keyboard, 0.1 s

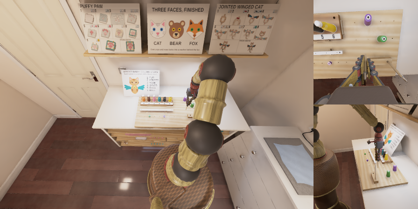R 297 778 603, 0 100 -2, 100 0 -2, 6. Base. Camera 1812, 0 80 61, 100 0 0

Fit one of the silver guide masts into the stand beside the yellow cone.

> a14 w17 x6
